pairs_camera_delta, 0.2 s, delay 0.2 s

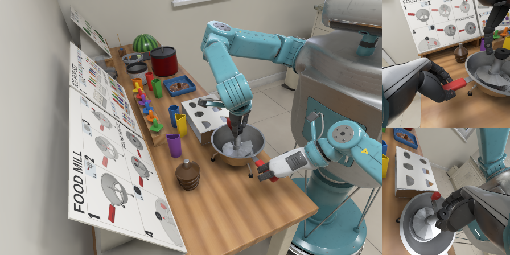R 150 2 739, 8 77 63, 46 -59 66, 38, tips 15 20 125, 24 73 126, 6 73 126. L 217 125 661, -15 40 90, 90 -33 30, 19, tips 15 -27 125, 24 -61 126, 6 -61 125. Base. Camera 1404, -8 -77 -63

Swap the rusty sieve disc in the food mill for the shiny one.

R: position x=-1 y=+0 z=+0 rotation rx=+0.1 ry=+0.5 rz=+0.3 grip=-13 thumb thumb_x=+0 thumb_y=+7 thumb_z=+0 index index_x=+0 index_y=-6 index_z=+0 middle middle_x=+0 middle_y=-6 middle_z=+0 | L: grip=-14 thumb thumb_x=+2 thumb_y=-20 thumb_z=-6 index index_x=-2 index_y=+10 index_z=-3 middle middle_x=-1 middle_y=+9 middle_z=-4 | base forward=+0 left=+0 turn_left=+0.0
